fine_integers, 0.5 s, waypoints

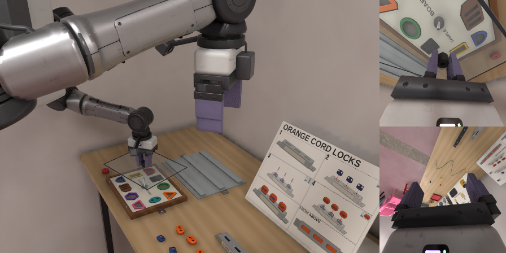R 599 -109 558, 0 0 -100, 0 100 0, 94. L 147 430 94, 0 1 -100, -100 -2 0, 22. Base. Camera 757 -636 778, -34 85 -41, 93 36 -2
59869,-10908,55815,2,-31415,12,9400,14738,42961,9364,-22419,21954,128,2180,0,0,0

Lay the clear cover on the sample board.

59879,-10872,55801,2,-31414,5,9400,16491,38405,8417,-19489,24579,-11,1219,7,0,2
